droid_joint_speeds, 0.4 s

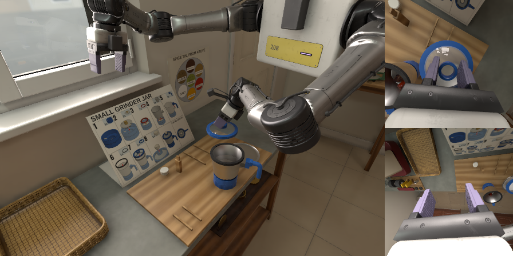R joints 82 32 -64 82 -108 101 117, 642 -210 460, 21 1 -98, -94 -29 -20, 66. L joints 66 4 -111 120 30 -72 -110, 271 -129 187, 26 -42 -87, -85 -53 0, 39. Torso joints 594. Base. Camera 776 465 645, -44 -72 -53, -84 54 -3

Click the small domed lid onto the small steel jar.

[0.00, 0.00, 0.00, 0.00, 0.00, 0.00, 0.00, 0.30, 0.21, 0.46, 0.25, 0.41, 0.19, -0.24, 0.20, 1.00, -0.001, 0.000, 0.000, 0.000]
